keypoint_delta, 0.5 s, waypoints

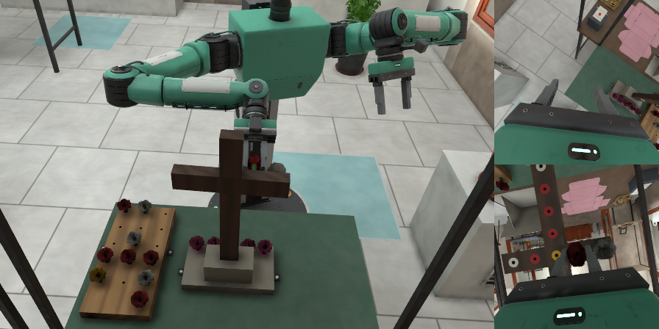R 45 649 765, -1 42 -91, 100 0 -1, 33. L 409 542 888, 20 87 -46, -92 0 -39, 72. Base. Camera 1845, 3 65 76, 100 -4 0

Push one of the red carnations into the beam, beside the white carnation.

R500500486507500500493500500 L500500501499499499499500499 B500500500
